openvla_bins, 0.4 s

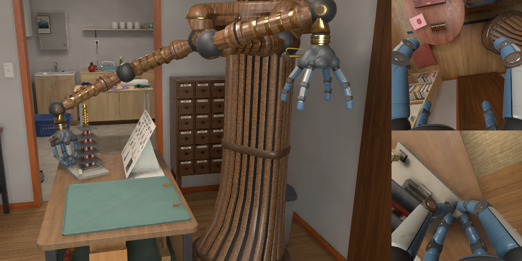R -668 165 2044, 14 97 22, -55 -11 83, 10, tips 0 -15 178, 15 0 179, 0 15 179, -15 -1 179. L 391 -98 1272, -1 97 25, -77 -16 61, 195, tips 0 110 179, 110 0 179, 0 -110 179, -110 0 179. Base. Camera 721, 1 -97 -25

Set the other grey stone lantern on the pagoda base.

128 130 128 128 128 128 0 128 128 128 128 128 128 128 128 128 128 128 128 128 128 128 128 128 128 255 128 128 128 128 128 128 128 128 128 128 128 128 128 128 128
